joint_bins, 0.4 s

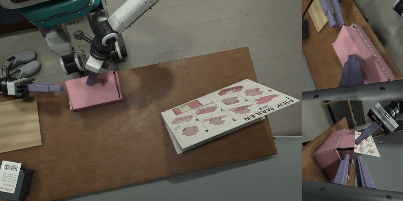R joints 5 57 -28 116 -46 34 -153, 415 -84 108, 32 94 -10, 39 -4 92, 19. L joints 120 42 -123 124 -88 35 -44, 432 44 125, 26 -49 -83, -76 43 -49, 0. Torso joints 289. Camera 705 211 997, -15 5 -99, 29 96 0

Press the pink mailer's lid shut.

162 166 109 127 156 136 220 46 122 124 122 135 102 121 151 0 128
